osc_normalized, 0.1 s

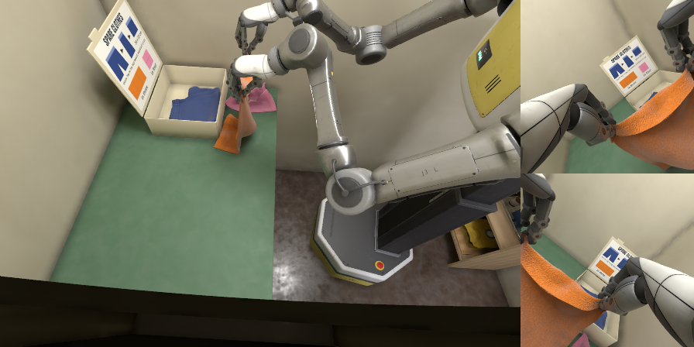R 736 -124 1138, 24 7 -97, 93 28 25, 0, tips 17 42 135, 26 56 136, 6 55 136, -11 52 131. L 697 69 1139, 26 2 -97, -96 -8 -26, 0, tips 17 -41 134, 25 -56 136, 8 -56 136, -11 -51 132. Base. Camera 520 609 1654, 10 -49 -87, -97 -25 3

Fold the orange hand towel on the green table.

[0.016, 0.016, 0.081, 0.005, -0.016, -0.001, 1.00, 0.000, 0.000, 0.000, 0.000, 0.000, 0.000, 0.000, 0.000, 0.000, 0.000, 0.000, 0.000, 0.021, 0.021, 0.086, -0.001, -0.020, 0.000, 1.00, 0.000, 0.000, 0.000, 0.000, 0.000, 0.000, 0.000, 0.000, 0.000, 0.000, 0.000, 0.000, 0.000, 0.000, 0.000]
